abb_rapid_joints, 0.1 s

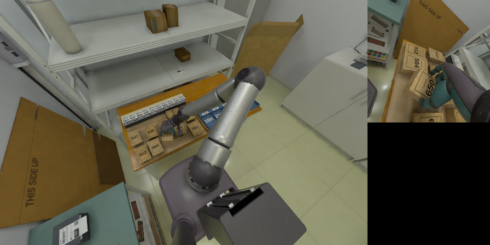R joints 59 59 51 123 -24 12 -68, 408 26 876, -1 0 -100, 43 90 0, 45, tips 15 6 124, 15 89 126, 6 43 64, -10 41 57, -21 41 52. Torso joints 746. Base. Camera 4 118 1620, 49 -26 -83, -47 -88 0
MoveAbsJ [59.4,59.4,50.9,123.3,-23.7,12.3,-68.0], vmax, fine, tool0;
g_MoveTo 44.9;
Set_thumb [15.2,6.2,124.4];
Set_index [14.9,88.7,125.5];
Set_middle [6.4,43.5,64.2];
Set_ring [-9.6,41.2,57.3];
Set_little [-21.5,40.6,52.0];
Set_torso [746.2];
Set_base [0.0,0.0,0.0];

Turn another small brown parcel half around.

MoveAbsJ [50.2,50.5,41.0,132.2,-10.5,-13.0,-52.8], vmax, fine, tool0;
g_MoveTo 30.4;
Set_thumb [15.9,23.2,123.3];
Set_index [16.0,71.3,125.3];
Set_middle [6.4,43.5,63.5];
Set_ring [-9.7,41.3,57.1];
Set_little [-21.1,40.5,52.0];
Set_base [0.2,0.0,0.0];
